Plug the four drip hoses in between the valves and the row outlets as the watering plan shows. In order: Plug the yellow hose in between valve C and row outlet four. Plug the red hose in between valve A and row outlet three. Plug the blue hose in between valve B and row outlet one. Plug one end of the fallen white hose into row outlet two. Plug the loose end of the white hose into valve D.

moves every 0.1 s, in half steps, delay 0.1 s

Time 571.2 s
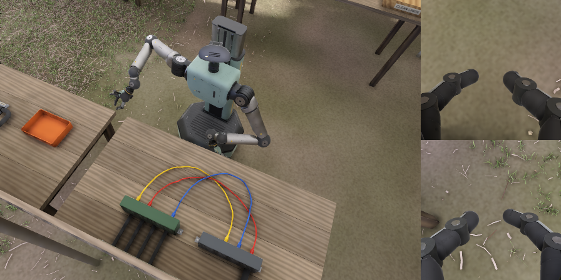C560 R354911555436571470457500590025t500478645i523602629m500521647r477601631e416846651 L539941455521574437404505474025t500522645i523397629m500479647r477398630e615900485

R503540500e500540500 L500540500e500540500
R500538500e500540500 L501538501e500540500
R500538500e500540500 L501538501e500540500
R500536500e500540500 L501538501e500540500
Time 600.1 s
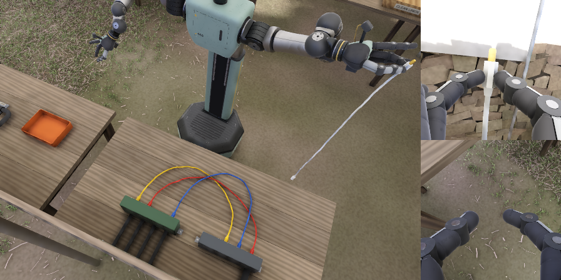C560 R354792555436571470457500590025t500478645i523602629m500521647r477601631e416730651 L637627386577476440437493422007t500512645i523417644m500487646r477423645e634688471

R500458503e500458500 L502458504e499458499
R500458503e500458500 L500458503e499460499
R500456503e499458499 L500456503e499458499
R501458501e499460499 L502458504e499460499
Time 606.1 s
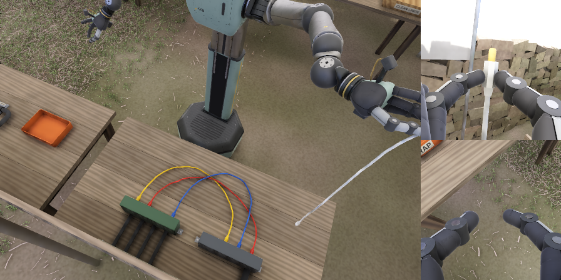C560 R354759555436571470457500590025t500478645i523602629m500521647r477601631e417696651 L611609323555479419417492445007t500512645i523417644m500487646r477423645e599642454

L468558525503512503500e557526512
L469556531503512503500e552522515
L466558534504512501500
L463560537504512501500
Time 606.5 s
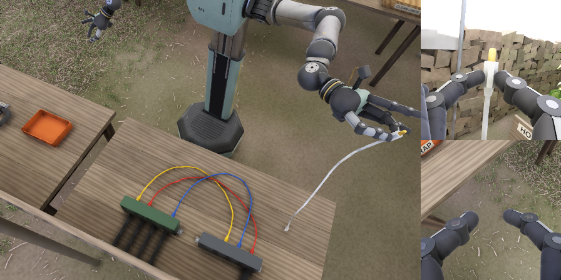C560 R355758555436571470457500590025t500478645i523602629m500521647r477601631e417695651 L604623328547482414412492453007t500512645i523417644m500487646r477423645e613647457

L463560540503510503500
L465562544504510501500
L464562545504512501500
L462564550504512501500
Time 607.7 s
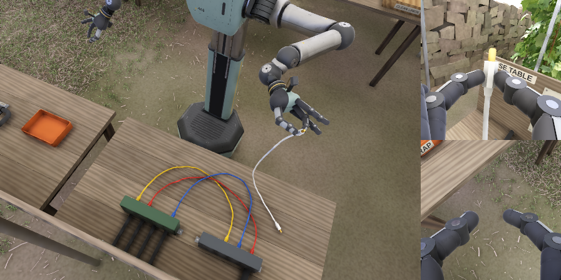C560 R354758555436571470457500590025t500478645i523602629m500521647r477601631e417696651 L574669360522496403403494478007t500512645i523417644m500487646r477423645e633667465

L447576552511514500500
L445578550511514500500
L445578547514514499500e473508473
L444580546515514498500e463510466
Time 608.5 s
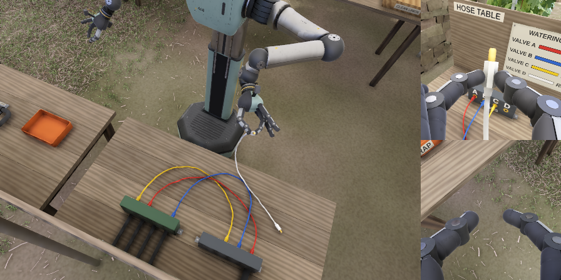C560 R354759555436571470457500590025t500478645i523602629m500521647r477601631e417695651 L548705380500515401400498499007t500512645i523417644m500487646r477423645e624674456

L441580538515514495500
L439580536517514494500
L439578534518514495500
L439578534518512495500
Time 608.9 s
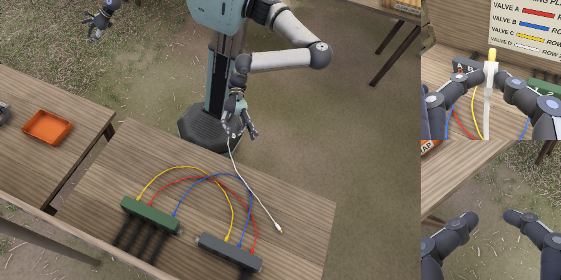C560 R354759555436571470457500590025t500478645i523602629m500521647r477601631e417696651 L535723388491527404401501510007t500512645i523417644m500487646r477423645e614678449

L439578534518512492500
L436580534518512492500
L435580532518512492500e438514478
L435578532518512492500e436512481
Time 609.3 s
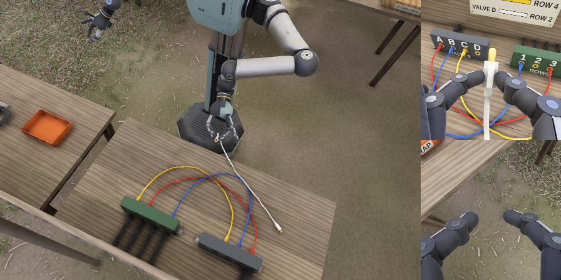C560 R354759555436571470457500590025t500478645i523602629m500521647r477601631e417696651 L520742395484540410402505519007t500512645i523417644m500487646r477423645e601682443

L433576531518510492500
L435576529519508491500
L435578529518508489500
L433578531518508489500
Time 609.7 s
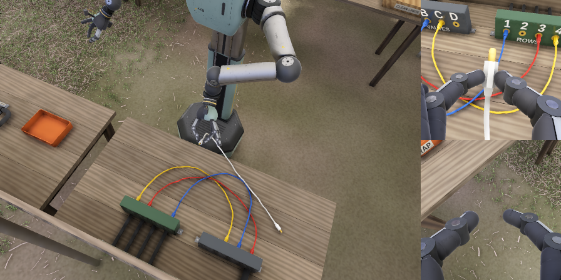C560 R354759555436571470457500590025t500478645i523602629m500521647r477601631e417696651 L505759401482554418404508527007t500512645i523417644m500487646r477423645e586687439

L433576531518506489500
L432574530518504489500
L435572529517502491500
L439570528517502491500
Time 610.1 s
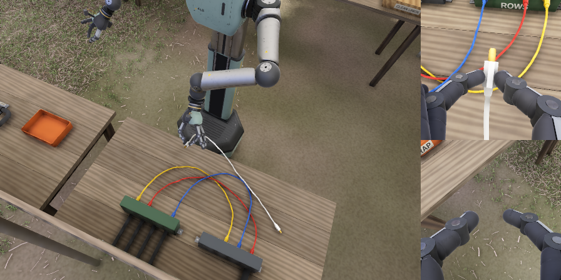C560 R354759555436571470457500590025t500478645i523602629m500521647r477601631e417696651 L490777407484565426406513531007t500512645i523417644m500487646r477423645e568695439

L446562526515500492500
L456550522512500492500
L465538517510500495500
L478526512506500497500
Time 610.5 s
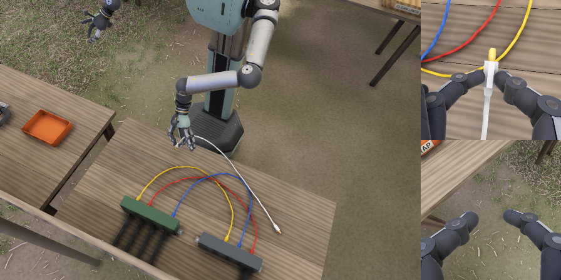C560 R354759555436571470457500590025t500478645i523602629m500521647r477601631e417696651 L478790412489574433407515533007t500512645i523417644m500487646r477423645e552702443

L488516508504500498500
L496506504
L500500503
hold
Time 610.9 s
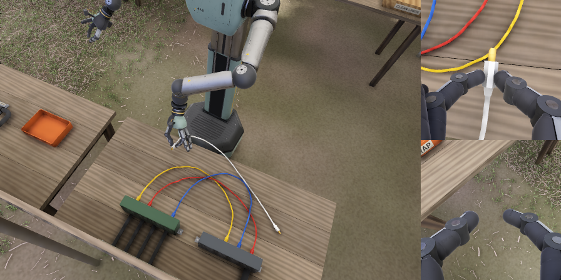C560 R354759555436571470457500590025t500478645i523602629m500521647r477601631e417696651 L475794414490575435407516533007t500512645i523417644m500487646r477423645e548704444

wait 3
L504498501
hold
L504496501
hold
hold
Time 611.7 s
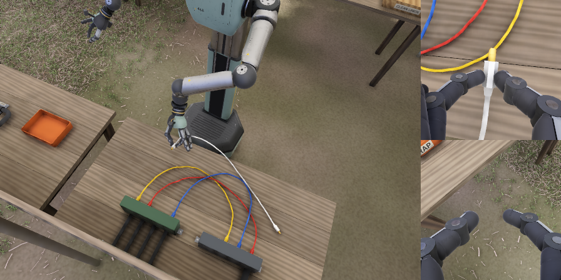C560 R354759555436571470457500590025t500478645i523602629m500521647r477601631e417696651 L475793414489575435407515533007t500512645i523417644m500487646r477423645e548704444

hold
B502501500
B510504500
B520509500
L503504494 B531514500
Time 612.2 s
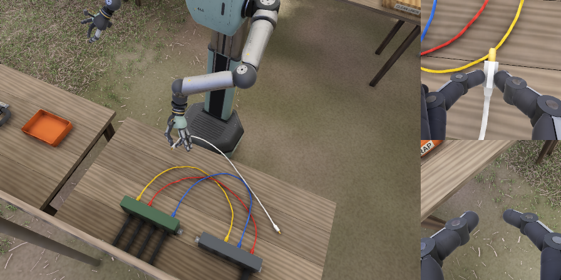C560 R354759554436571469457500590025t500478645i523602629m500521647r477601631e417696649 L475793413489575435407515533007t500512645i523417644m500487646r477423645e548704443

B539518500
B547521500
B551523500
B553524500
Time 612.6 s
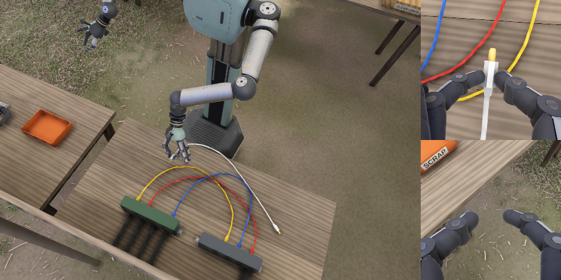C560 R352759536436571470457500590025t500478645i523602629m500521647r477601631e415696631 L474793394489575435407515533007t500512645i523417644m500487646r477423645e546704425

B553524500
B552524500
B547522500
B540518500
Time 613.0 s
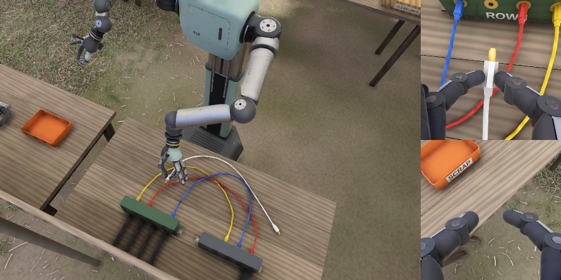C560 R350759510436571470457500590025t500478645i523602629m500521647r477601631e413696606 L471793369489575435407515533007t500512645i523417644m500487646r477423645e544704399

B533515500
B523511500
B512506500
hold
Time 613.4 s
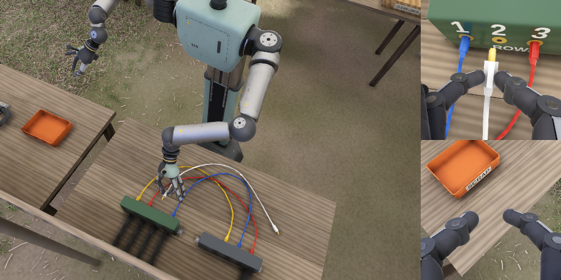C560 R349759493436571470457500590025t500478645i523602629m500521647r477601631e412696590 L470794352489576436407515533007t500512645i523417644m500487646r477423645e542704383

hold
hold
hold
hold
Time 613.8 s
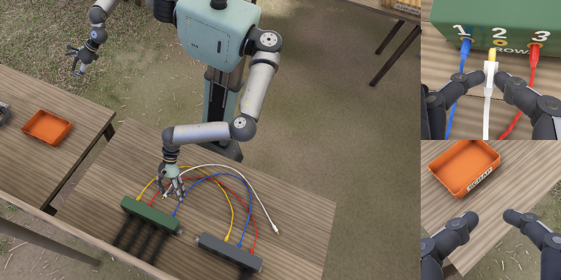C560 R349759494436571470457500590025t500478645i523602629m500521647r477601631e412696589 L470793352489575435407515533007t500512645i523417644m500487646r477423645e542704382

hold
hold
hold
hold
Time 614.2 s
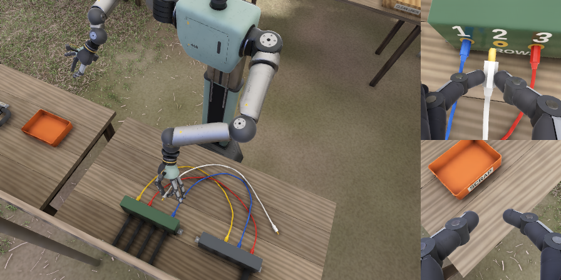C560 R348759492436571470457500590025t500478645i523602629m500521647r477601631e411696589 L470794351489576435407515533007t500512645i523417644m500487646r477423645e542704382

L501512499503500500500
L497530492506500497500
L495544487508502497500
L494550486511502497500
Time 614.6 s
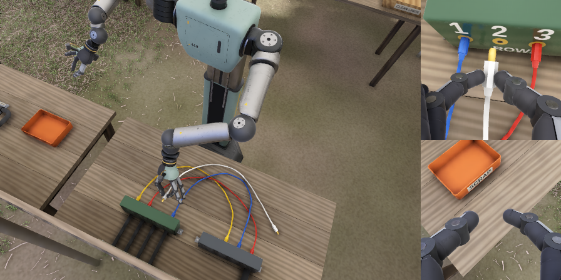C560 R349759493436571470457500590025t500478645i523602629m500521647r477601631e411696589 L469797351490577437407516533007t500512645i523417644m500487646r477423645e541705383

L497548486511502497500
L498540490511502497500
L500528494508502497500
L500518497
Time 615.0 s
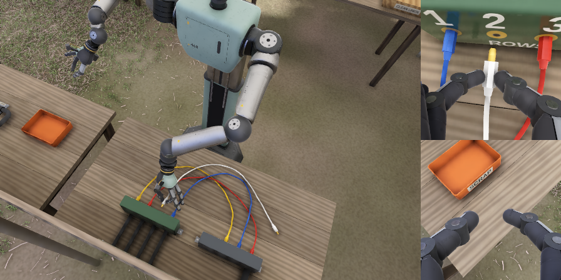C560 R349759493436571470457500590025t500478645i523602629m500521647r477601631e411696589 L468808348492582444408516536007t500512645i523417644m500487646r477423645e539709385

R503498500 L501508499503500500500
hold
hold
hold
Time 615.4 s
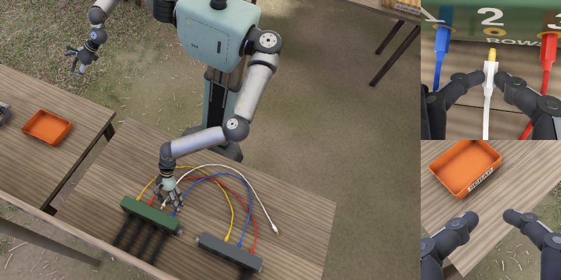C560 R349759493436571470457500590025t500478645i523602629m500521647r477601631e411696589 L468810347493584446408515536007t500512645i523417644m500487646r477423645e538710385

L498500496506498497500
L495500490513494495500
L495500487517492494500
L495500487514494494500
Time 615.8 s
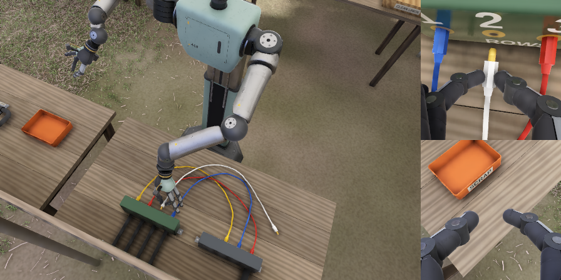C560 R349759493436571470457500590025t500478645i523602629m500521647r477601631e411696589 L467811346495586450408515535007t500512645i523417644m500487646r477423645e535710386

L497500489510496495500
L498498490507496498500
L498498490
L497498489
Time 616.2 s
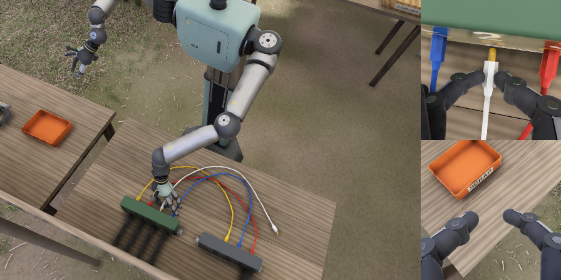C560 R348759492436571470457500590025t500478645i523602629m500521647r477601631e411696589 L466811343500590457407516533007t500512645i523417644m500487646r477423645e529710389

L498498490
L501496493
L500496494
hold
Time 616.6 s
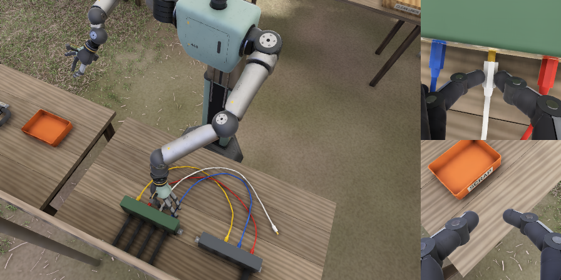C560 R349759493436571470457500590025t500478645i523602629m500521647r477601631e411696589 L465811342500591458407516533007t500512645i523417644m500487646r477423645e528711390

L500498494
hold
L500496492
L498496487
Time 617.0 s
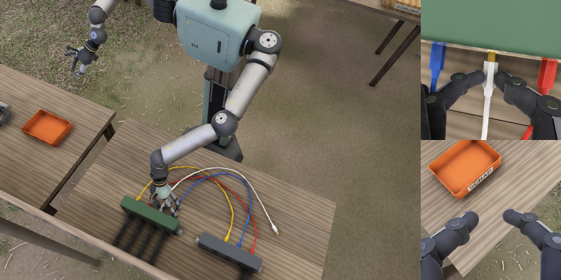C560 R349759493436571470457500590025t500478645i523602629m500521647r477601631e411696589 L465811341501591458407516533007t500512645i523417644m500487646r477423645e527711390

L498496485
L497496483
L498496487
hold
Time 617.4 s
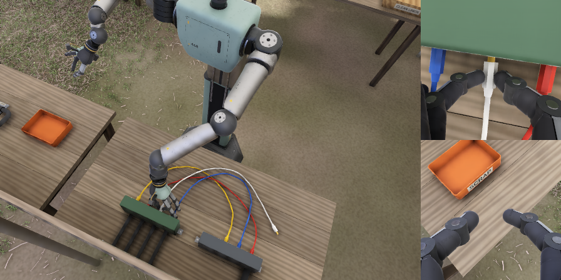C560 R349759493436571470457500590025t500478645i523602629m500521647r477601631e411696589 L464811340501591458407516533007t500512645i523417644m500487646r477423645e526711391

hold
hold
L500496492t500488495i500497498m500521490
L501496493t500501500i500499500m500501500
L501496496m500499500
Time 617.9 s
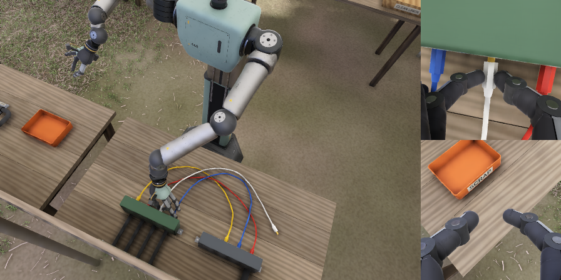C560 R349759493436571470457500590025t500478645i523602629m500521647r477601631e411696588 L464811340501591458407516533008t500512645i523417644m500487646r477423645e526711391

L504498498497502500500
L510500512489506503500t500501500m500499500
L518502522479510508500t500502500i500498499m500499500r500498499
L522508526476512511500t500506500i500495497m500497500r500494497
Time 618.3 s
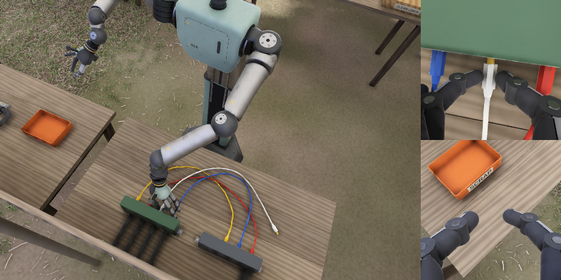C560 R348759492436571470457500590025t500478645i523602629m500521647r477601631e411696589 L464810340499589454407516534011t500514645i523417643m500485646r477423645e529710389

L521510525478512509500i500496498
L515506516486508506500t500505500m500499500
Lt500502500i500496497r500494497
Lt500500499i500491494r500488493
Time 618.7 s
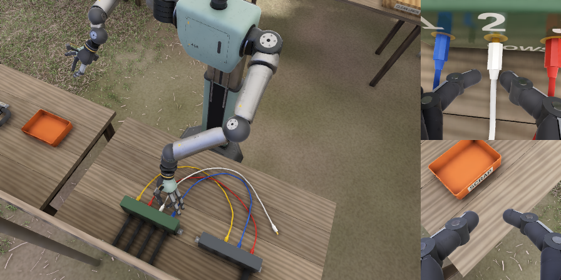C560 R349758493436571470457500590025t500478645i523602629m500521647r477601631e411696589 L468812345490581442409516539019t500519645i523413641m500482647r477417643e538711385

Lt500499500i500491493r500487491
Lt500498500i500488490m500501500r500485489
L501500501t500496500m500505500
L500500500t500495500
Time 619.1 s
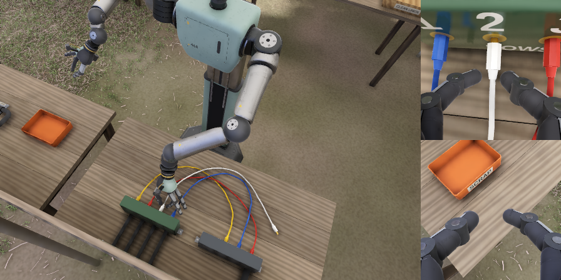C560 R348759492436571470457500590025t500478645i523602629m500521647r477601631e411696589 L467812345489581442409516539018t500519645i523403634m500483646r477403634e539711385

Lt500495500m500505500
Lt500496500m500505500
Lt500495500m500505500
L503498500t500495500m500505500
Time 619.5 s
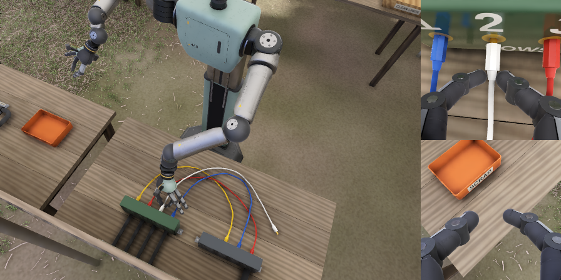C560 R349759493436571470457500590025t500478645i523602629m500521647r477601631e411696589 L467812345489581442409516539008t500514645i523397629m500489647r477398630e538711385

L501498493t500491497i500501501m500514494
L498496482t500474486i500504504m500538475r500502502
L495492473t500462472i500506505m500552451r500506505
L491488462t500459468i500506505m500554444r500508507
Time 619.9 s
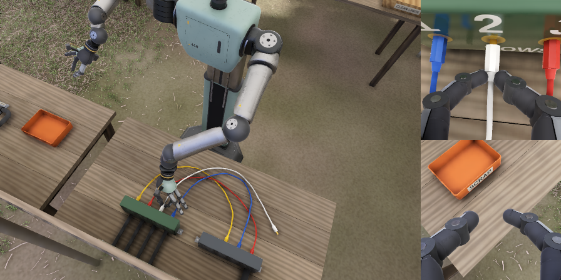C560 R349759493436571470457500590025t500478645i523602629m500521647r477601631e411696589 L467813344489581443409516539003t500511645i523398630m500491647r477398630e538711386

L490488455i500506505m500554445r500507506
L490488449t500461470i500506505r500507505
L493488455i500507505
L496488458m500554446r500504503
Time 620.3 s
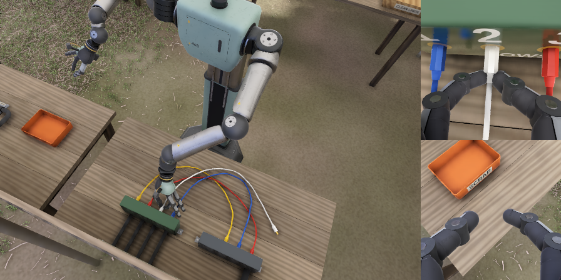C560 R349758493436571469457500590025t500478645i523602629m500521647r477601631e411696588 L466812343490582444410516540002t500510644i523405636m500490646r477407637e536711386

L497492470r500505503
L502494483i500504503r500504502
L505496494i500505503r500502501
L507498501i500503502m500554446r500503501
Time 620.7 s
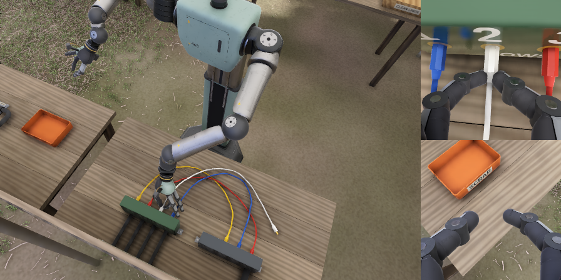C560 R349759493436571470457500590025t500478645i523602629m500521647r477601631e411696588 L466812343489582443409516540002t500510644i523411640m500490646r477414641e537711386

L507498504i500500499r500504502
L506498505i500501500r500504502
Li500502501r500505502
L506498505i500505502
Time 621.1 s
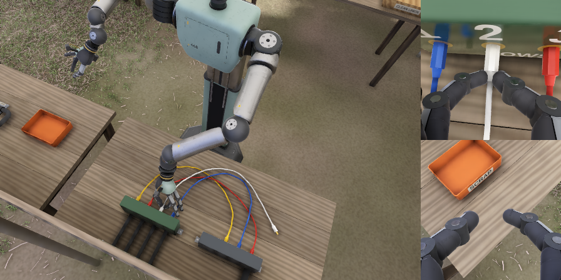C560 R348759492436571470457500590025t500478645i523602629m500521647r477601631e411696588 L466812343489581442409516539001t500510644i523415642m500491646r477417643e538711385

hold
Li500504502r500502501
L506498505t500462470i500503501m500554447
L506498503t500471480i500496498m500545464r500495497
Lt500493495i500486492m500517490r500486492
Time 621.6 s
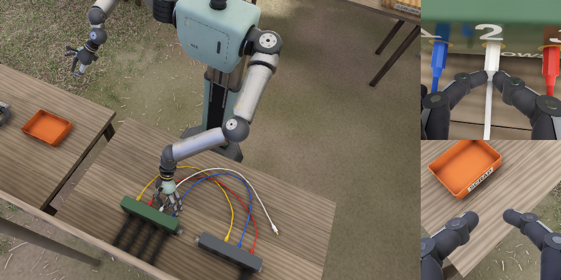C560 R348759492436571470457500590025t500478645i523602629m500521647r477601631e411696589 L466812343489581442409516539001t500510644i523420644m500491646r477422645e538711385

L504498501t500510501i500482489m500492500r500481489
L504496504t500512501i500482487m500487501r500483489
L507486510500496500500t500512501m500486501r500488491
L513474512499492501500t500507501m500492501
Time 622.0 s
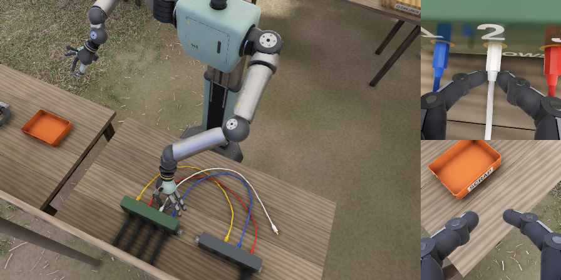C560 R349759493436571470457500590025t500478645i523602629m500521647r477601631e411696589 L467812343489581442409516539013t500517644i523404634m500486646r477403634e538711385

L530462514500488503500t500502500m500498500
L552456515500486503500m500501500
L577458511499484504500t500499500
L597466508499482504500
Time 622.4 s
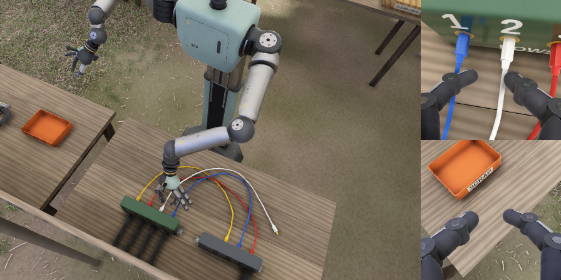C560 R348759493436571470457500590025t500478645i523602629m500521647r477601631e411696589 L473805346493580441406515531026t500523645i523398629m500479647r477398629e543708383

L608476501499480504500
L609486497497480503500
L609494494499482501500
L609498492499482501500
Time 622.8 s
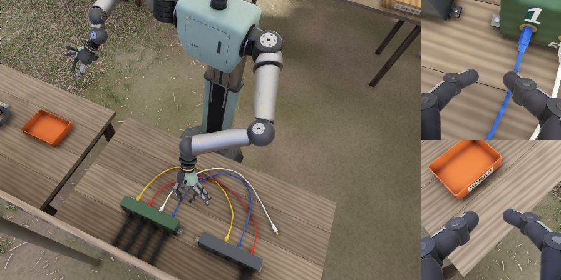C560 R349759492436571470457500590025t500478645i523602629m500521647r477601631e411696589 L495799347499579439402512517025t500522645i523398629m500479646r477397629e561705379

L610500490497480503500
L611500489497480503500
L609500489499482504500
L607502487497482503500
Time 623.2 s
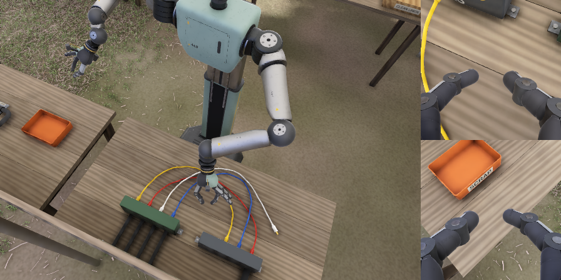C560 R349759492436571470457500590025t500478645i523602629m500521647r477601631e411696589 L519799345506578438401510503025t500522645i523398629m500479646r477397629e579704379

L607504487497482503500
L608504486497482503500
L610504484497480503500
L607504485497480503500
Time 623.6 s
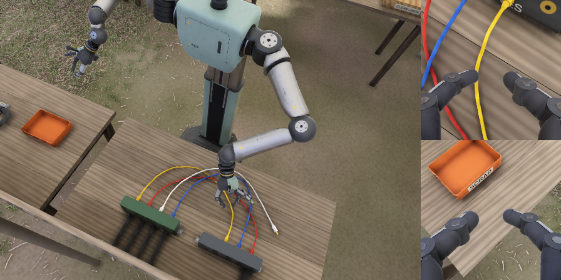C560 R349759492436571470457500590025t500478645i523602629m500521647r477601631e411696589 L543800342512578438401507489025t500522645i523398629m500479646r477397629e598702383

L607506482497482503500
L607510482497482503500
L605512480496482502500
L604514479496482502500
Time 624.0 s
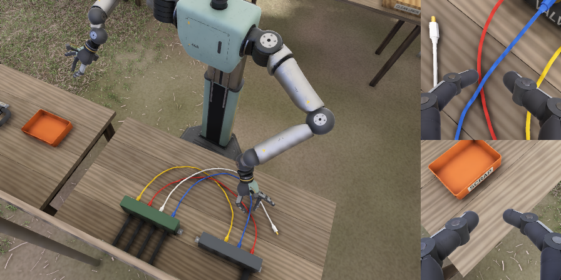C560 R349759492436571470457500590025t500478645i523602629m500521647r477601631e411696589 L566802338520577439403504475025t500522645i523398629m500479646r477397629e613699390

L594520481497482503500
L581524480497482503500
L560524482496484502500
L540526486497486500500
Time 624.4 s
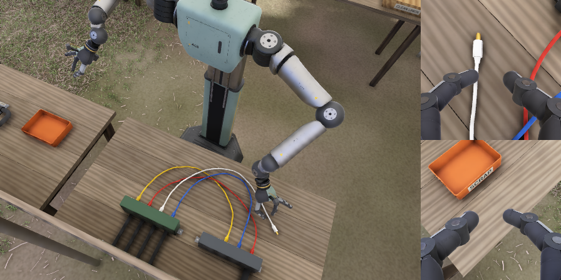C560 R349758492436571470457500590025t500478645i523602629m500521647r477601631e411696588 L587806333527576440408502461025t500522645i523398629m500479646r477397629e622698396

L521520489499490501500
L511514494499492501500
L504506498
hold
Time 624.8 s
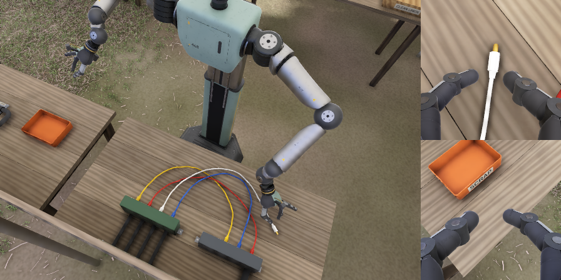C560 R349759492436571470457500590025t500478645i523602629m500521647r477601631e411696588 L593811330531575442411501454025t500522645i523398629m500479646r477397629e620700395

hold
hold
hold
Le494496495
L499500501
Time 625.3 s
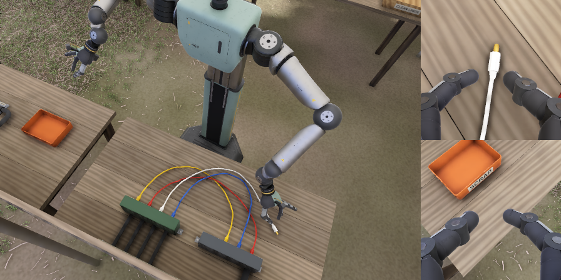C560 R349759492436571470457500590025t500478645i523602629m500521647r477601631e411696589 L593811330532575442412501453025t500522645i523398629m500479646r477397629e620700395

hold
hold
hold
L507514490
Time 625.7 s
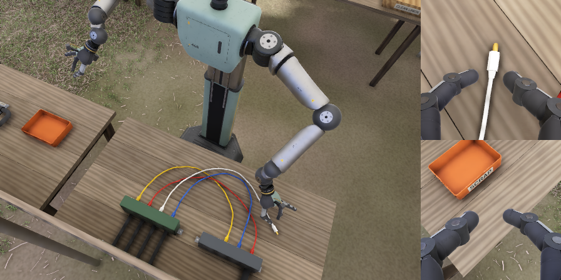C560 R349759492436571470457500590025t500478645i523602629m500521647r477601631e411696588 L593811330532575442412501453025t500522645i523398629m500479646r477397629e619700394

L512532478
L513542477
L511542480
L508532488
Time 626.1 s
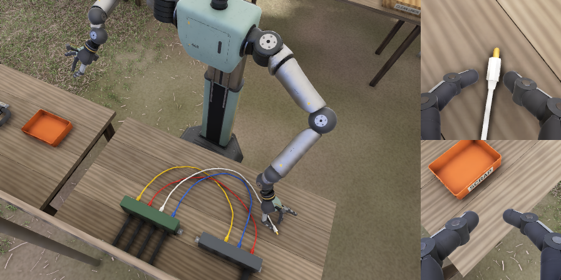C560 R349759492436571470457500590025t500478645i523602629m500521647r477601631e411696589 L595818326532575442412501453025t500522645i523398629m500479646r477397629e616703393

L506520497
L503508500
hold
hold
